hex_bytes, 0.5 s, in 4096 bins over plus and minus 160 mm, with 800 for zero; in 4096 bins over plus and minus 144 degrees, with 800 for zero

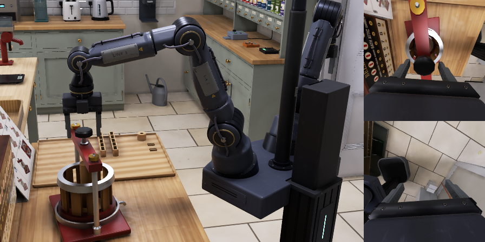R 638 538 2044, 0 100 0, 73 0 68, 110. L -278 551 1323, 0 100 0, 98 0 21, 75. Base. Camera 1704, 1 36 93, 100 -3 0

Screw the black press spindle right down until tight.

8008008008008008000008068445D28027F87E551E800800800
